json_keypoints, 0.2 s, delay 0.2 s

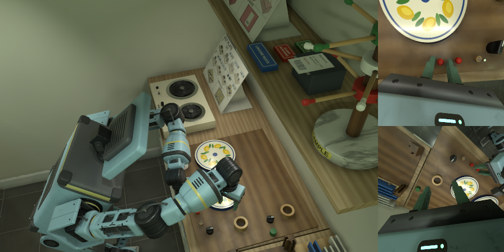R 644 -177 240, 0 1 -100, -87 49 0, 52. L 504 -38 34, 34 0 -94, 0 -100 0, 29. Base. Camera 581 -938 1420, -6 71 -70, 100 3 -6
{"right": {"points": [643.2, -177.7, 359.8, 675.1, -194.7, 239.7, 612.1, -159.0, 239.8]}, "left": {"points": [462.9, -37.5, 146.8, 504.2, -61.8, 34.2, 504.0, -13.3, 34.1]}, "base": [0.0, 0.0, 0.000]}

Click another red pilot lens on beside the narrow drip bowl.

{"right": {"points": [643.3, -177.7, 359.7, 665.6, -189.3, 239.7, 621.6, -164.3, 239.8]}, "left": {"points": [462.8, -37.6, 146.8, 504.1, -47.4, 34.2, 503.9, -27.4, 34.1]}, "base": [0.2, 0.2, 0.000]}
